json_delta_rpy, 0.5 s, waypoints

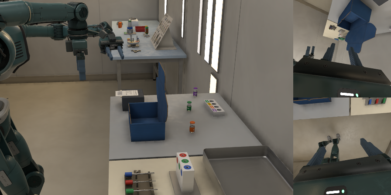R 361 -317 1178, 0 0 -100, 0 -100 0, 110. L 551 46 1129, 12 -87 -48, 99 14 -1, 44. Base. Camera 300 -1463 1521, 24 90 -37, 97 -26 0

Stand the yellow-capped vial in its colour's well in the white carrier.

{"right": {"position": {"x": 0.0, "y": 0.0, "z": 0.1}}, "left": {"position": {"x": 37.8, "y": 10.5, "z": -3.5}, "rotation": {"roll": -16.7, "pitch": 32.3, "yaw": 23.1}}}
